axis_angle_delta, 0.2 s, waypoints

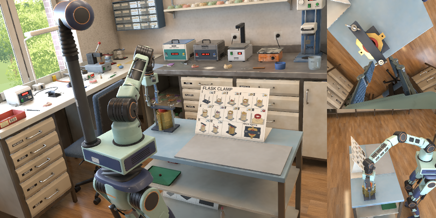R 581 337 184, 0 -1 -100, -98 22 0, 54. Base. Camera -871 -1050 893, 69 62 -36, 62 -77 -13

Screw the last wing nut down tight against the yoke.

position: 0.1 0.3 0.2; rotation: 0.04 -0.74 0.67 0.2
base: 0.0 0.0 0.0
